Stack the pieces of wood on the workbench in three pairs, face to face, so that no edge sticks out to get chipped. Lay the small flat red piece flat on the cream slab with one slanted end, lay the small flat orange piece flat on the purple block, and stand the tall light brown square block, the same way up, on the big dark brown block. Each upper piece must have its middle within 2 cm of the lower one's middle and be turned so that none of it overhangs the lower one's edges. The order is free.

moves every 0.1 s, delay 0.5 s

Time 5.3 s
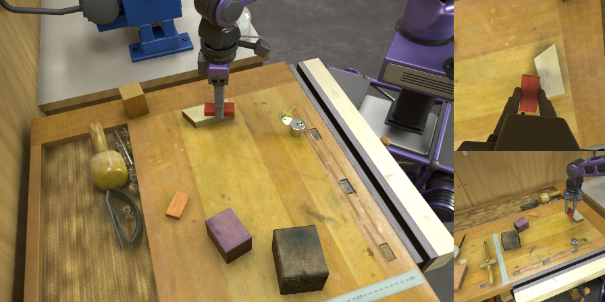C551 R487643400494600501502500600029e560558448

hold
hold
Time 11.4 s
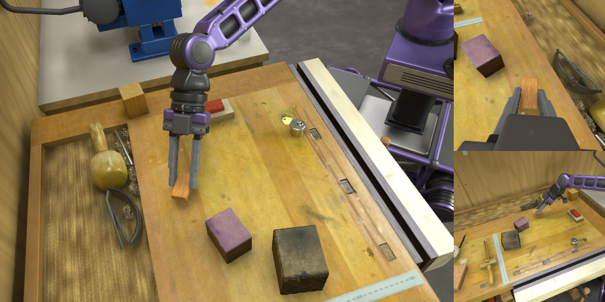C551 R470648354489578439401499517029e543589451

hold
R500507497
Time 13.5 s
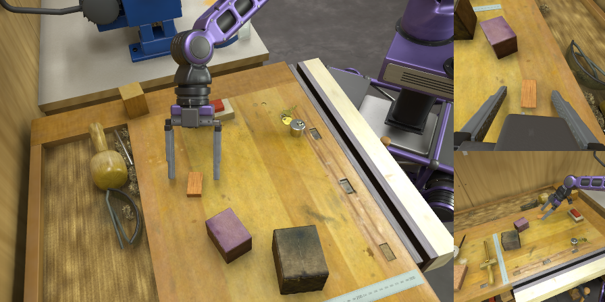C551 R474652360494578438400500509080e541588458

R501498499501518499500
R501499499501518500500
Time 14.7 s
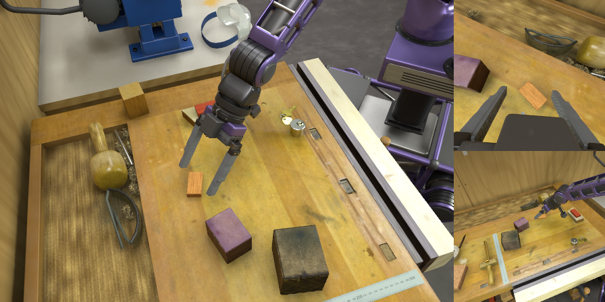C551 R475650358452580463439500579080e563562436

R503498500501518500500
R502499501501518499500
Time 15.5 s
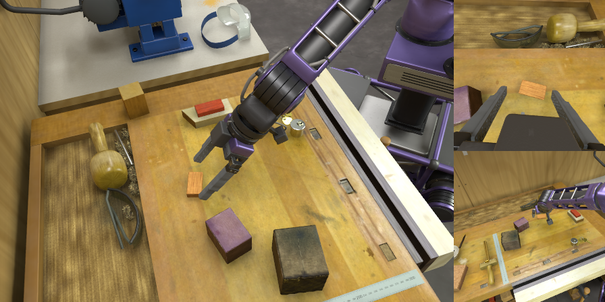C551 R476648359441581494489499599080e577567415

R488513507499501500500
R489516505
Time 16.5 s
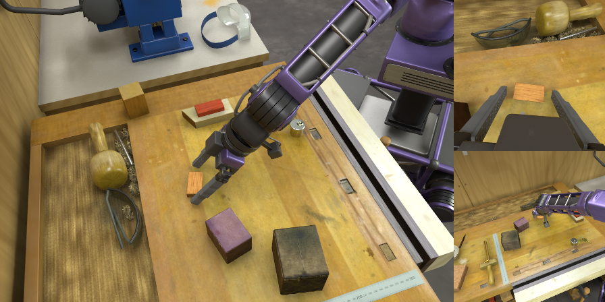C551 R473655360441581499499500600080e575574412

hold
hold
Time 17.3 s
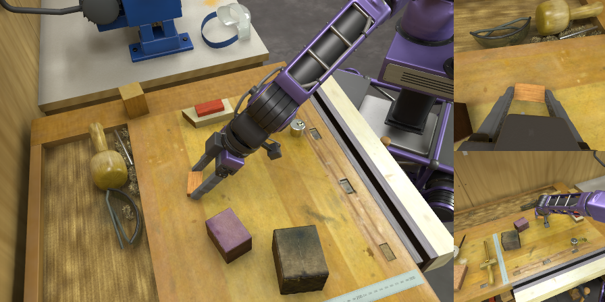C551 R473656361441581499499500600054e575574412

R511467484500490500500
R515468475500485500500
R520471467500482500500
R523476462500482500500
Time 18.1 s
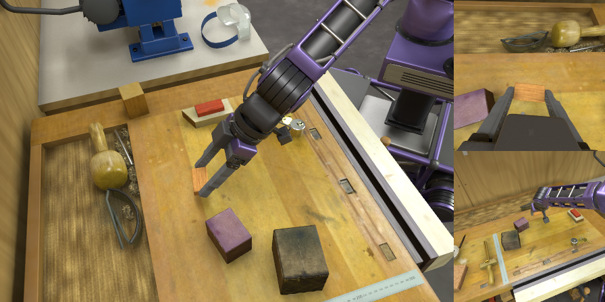C551 R479642352442581489482500598054e577567415

R510504485500493500500
hold
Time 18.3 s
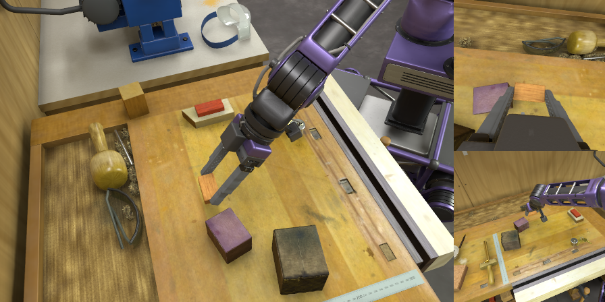C551 R484637344444581482469500595054e578564416

hold
R500500500
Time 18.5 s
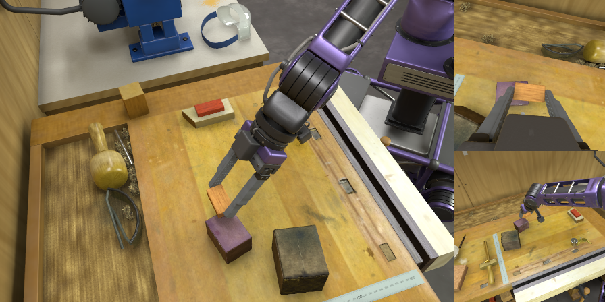C551 R489635335447581474456500590054e579564416

R499501500
R498507499
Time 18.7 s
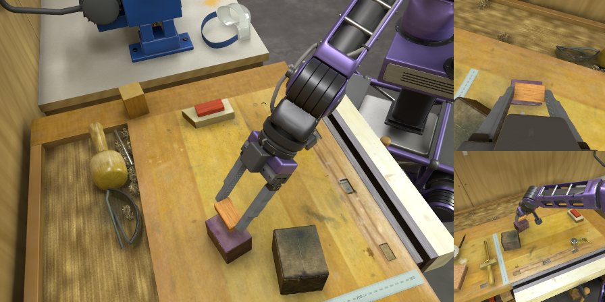C551 R492637330449581470449500586054e578565415

R496514499500499500500
R496516499
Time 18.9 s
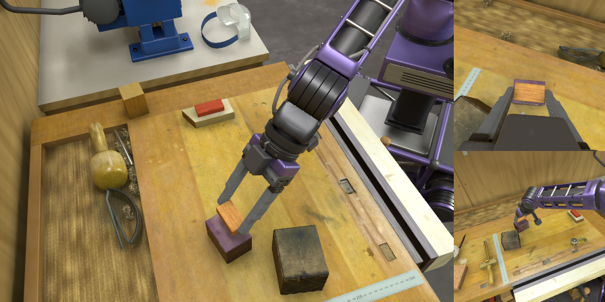C551 R492636330449581470448500586054e578566415

R497513499
R498507499
R499504500500500500518
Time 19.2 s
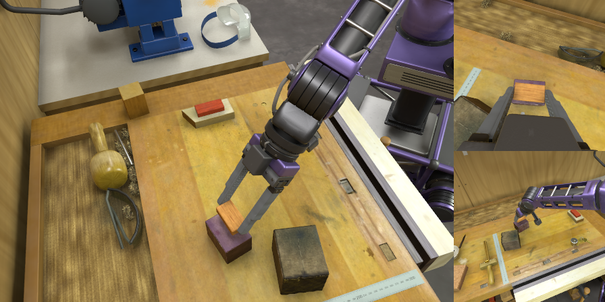C551 R492637330449581470449500586054e578566415

hold
hold
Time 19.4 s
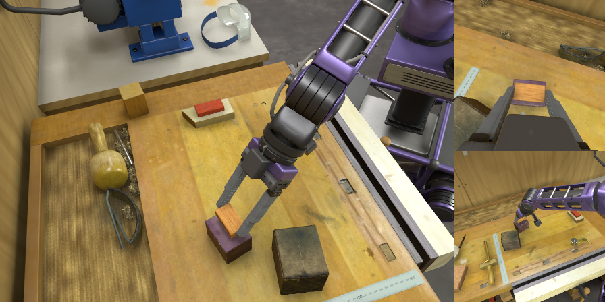C551 R492639329450581470448500585054e577567414

hold
hold
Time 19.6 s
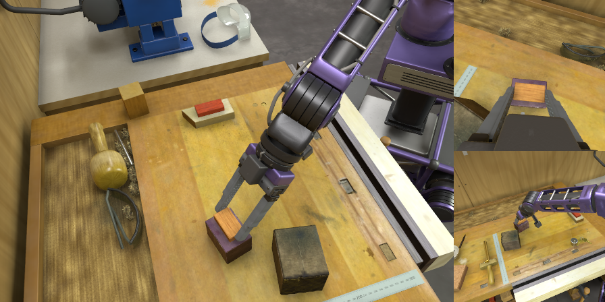C551 R491642329450581469448500585054e577569414

hold
R499490505500501500504
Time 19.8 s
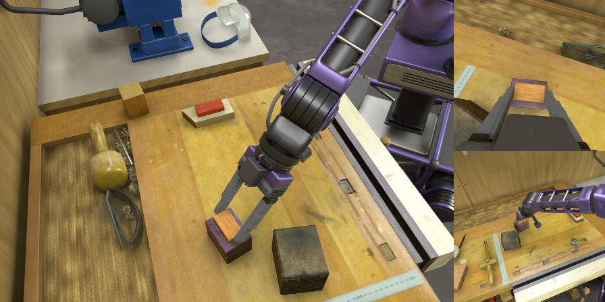C551 R491643329450581469448500585056e576570414

R496480512
R487480527500501500500
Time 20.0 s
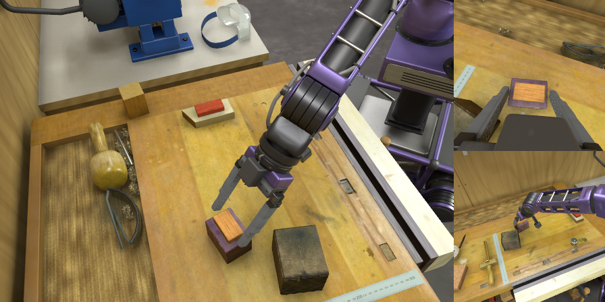C551 R491643329450581469448500585072e576570414

R477487539500501500500
R472490546499502501500
R471491547499502501500
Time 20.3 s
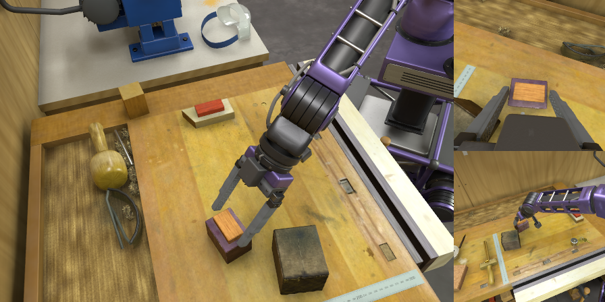C551 R491643329450581469448500585072e576570414

R471494547500502501500
R470495548500502501500
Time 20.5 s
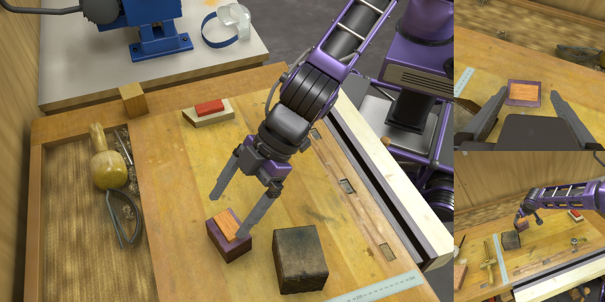C551 R489638333449581470448500586076e577567416

R471496548500502501500
R471496548499502500500
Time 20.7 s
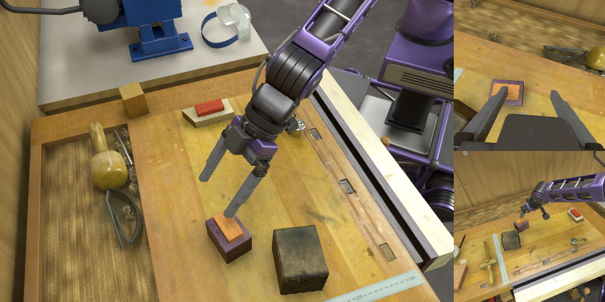C551 R484636342449580470449500586076e575562420

R471497548499502500500
R470498549500502501500
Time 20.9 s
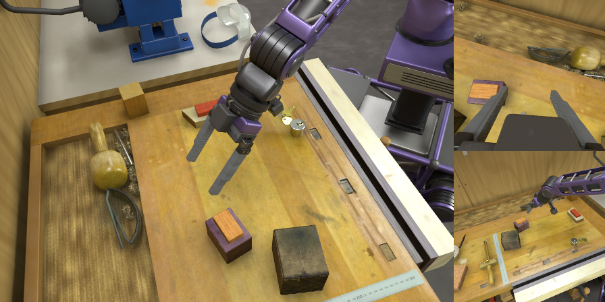C551 R478634353448580470451500587076e573558426

R470498548500502501500
R471499548499502501500
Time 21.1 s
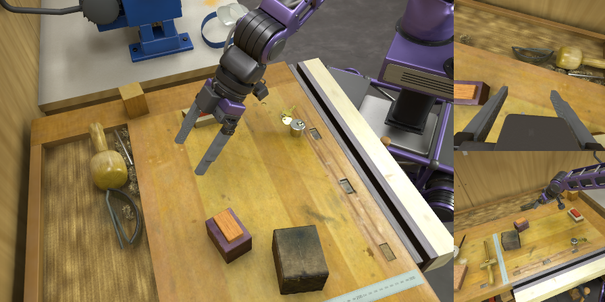C551 R471633363446579471452500588076e570556432

R471500549499502501500
R471501548500502501500
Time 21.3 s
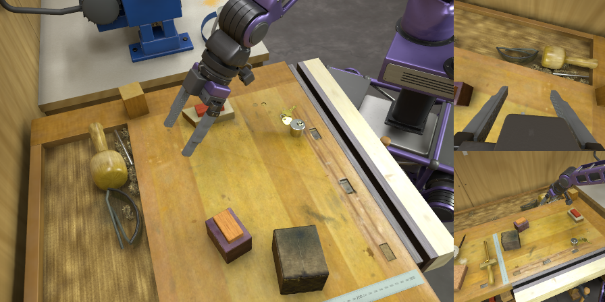C551 R465633373446579471453500588076e567555438

R471502548500502501500
R472503546500502501500
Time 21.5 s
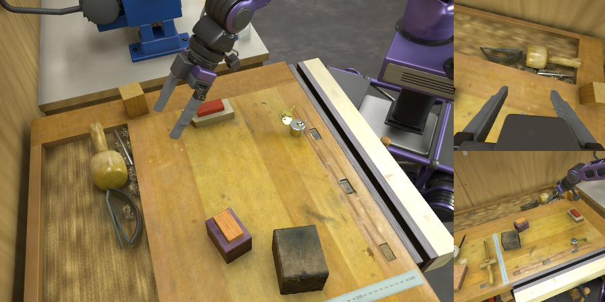C551 R459632384445579472455500589076e565554444

R476504540500502501500
R482506530
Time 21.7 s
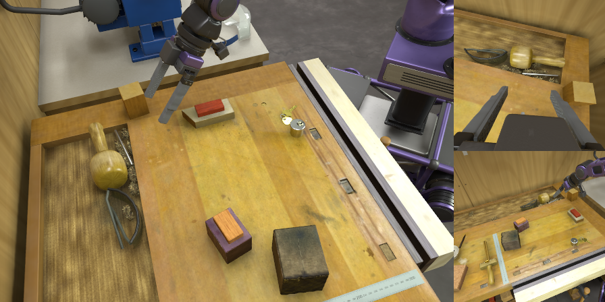C551 R453632394444578472456500590076e561555450

R490504516
hold
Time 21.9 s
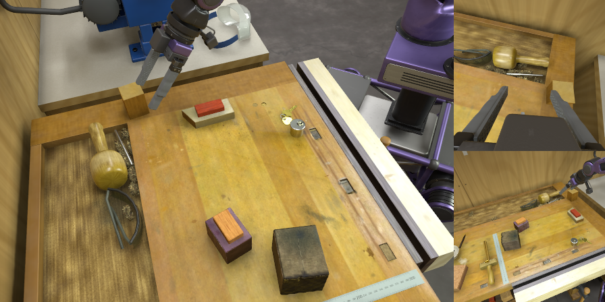C551 R446632404443578473457500590076e558556456

hold
hold
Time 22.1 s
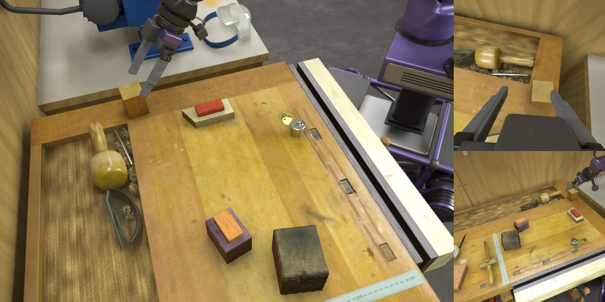C551 R441633414443578474458500591076e555558461

R497511496
R493522492
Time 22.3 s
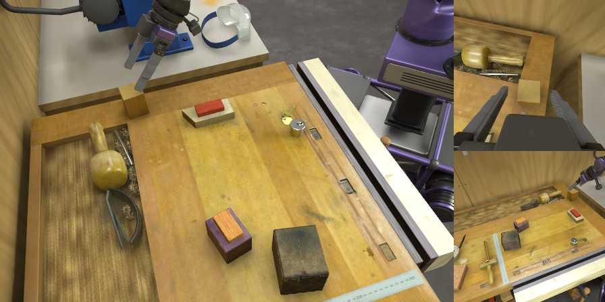C551 R437634420442577474459500591076e553560465

R492529492
R495526496500500500500
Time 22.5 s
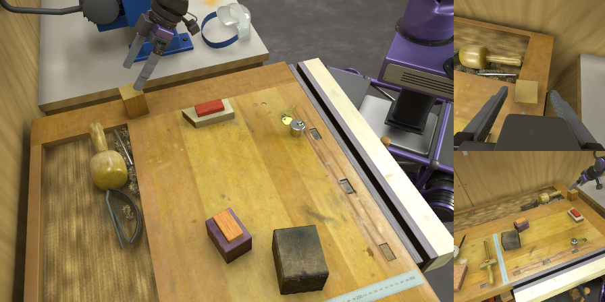C551 R437634420442577474459500591076e552561466

R496521498
R497516499
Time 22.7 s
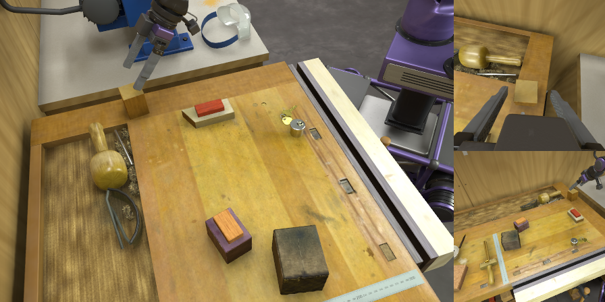C551 R437635420442577474459499591076e552561465

R498510499
R499505500
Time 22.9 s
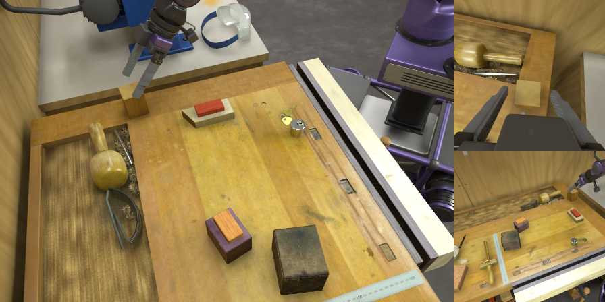C551 R435641418442578474459500591076e550564464

hold
hold
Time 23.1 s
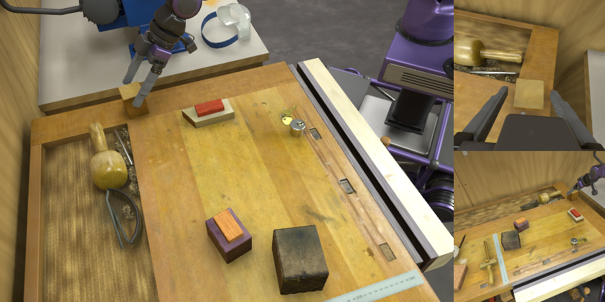C551 R434646417442578474459500591076e548568463

R500500500500500500461
hold
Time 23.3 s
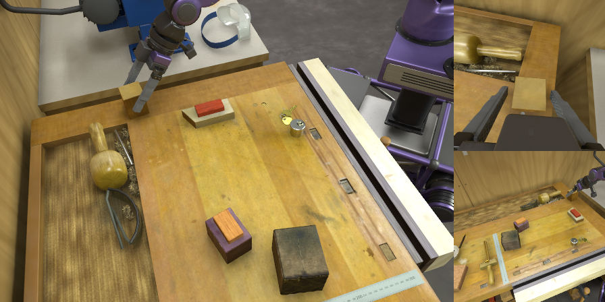C551 R433649417442578474459500591076e547570463

hold
hold
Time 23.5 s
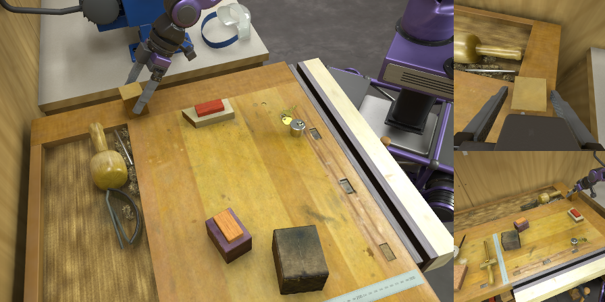C551 R433650417442578474459499591076e547571462

hold
hold
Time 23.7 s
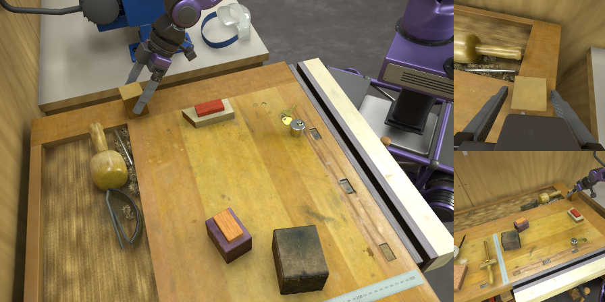C551 R433650417442578474459499591076e547571462

hold
hold
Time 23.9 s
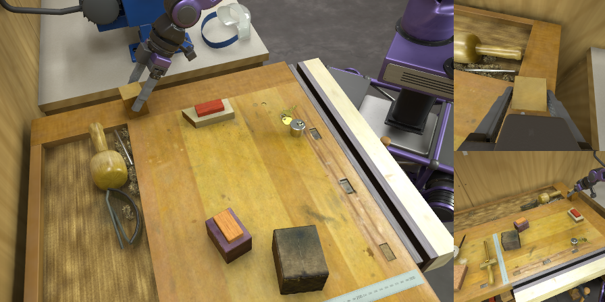C551 R433650417442578474459499591051e547571462

R504489498500499500500
R509478494500497500500
R518472482500493500500
R525475470500489500500
R530478463500486500500
